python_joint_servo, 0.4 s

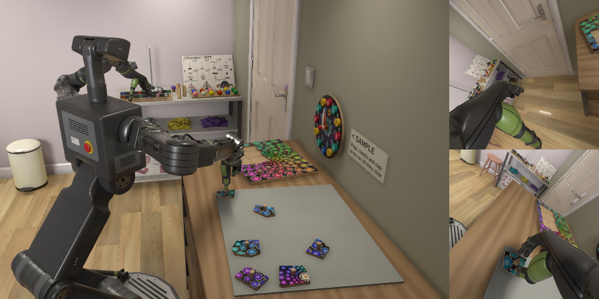R joints 68 118 -81 133 112 -43 -37, 265 -375 57, -1 0 -100, 77 64 0, 25, tips 15 27 125, 24 67 126, 7 67 125, -10 41 66, -21 39 60. L joints 88 67 -53 125 79 -99 53, 411 269 235, 0 0 -100, -100 0 0, 96, tips 15 12 123, 21 -106 124, 4 -106 125, -13 -107 122, -28 -104 102. Torso joints 366. Base. Camera -719 -1185 748, 70 59 -40, 64 -77 0
right.servo_j([1.185, 2.067, -1.412, 2.316, 1.962, -0.756, -0.638])
right.gripper.move(0.025)
right.move_thumb(0.015, 0.027, 0.125)
right.move_index(0.024, 0.067, 0.126)
right.move_middle(0.007, 0.067, 0.125)
right.move_ring(-0.010, 0.041, 0.066)
right.move_little(-0.021, 0.039, 0.060)
left.servo_j([1.541, 1.162, -0.917, 2.186, 1.377, -1.730, 0.924])
left.gripper.move(0.096)
left.move_thumb(0.015, 0.012, 0.123)
left.move_index(0.021, -0.106, 0.124)
left.move_middle(0.004, -0.106, 0.125)
left.move_ring(-0.013, -0.107, 0.122)
left.move_little(-0.028, -0.104, 0.102)
torso.move(0.366)
base.move(0.000, 0.000, 0.000)

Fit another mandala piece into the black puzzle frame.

right.servo_j([1.156, 2.042, -1.490, 2.304, 1.917, -0.672, -0.661])
right.move_index(0.024, 0.066, 0.126)
right.move_ring(-0.010, 0.041, 0.065)
